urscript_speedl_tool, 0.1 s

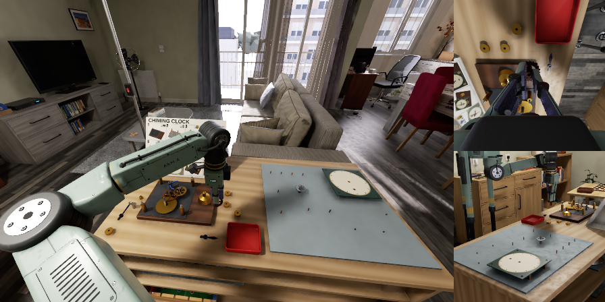R -36 465 401, -1 100 1, -10 1 -99, 10. Base. Camera 607, 0 56 83, 100 0 0

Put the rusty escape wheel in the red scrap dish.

speedl(in_tool([0.211, 0.136, 0.052, 0.00, 0.00, 0.00]), a=5)
rq_move(238)
set_base([0.000, 0.000, 0.00])
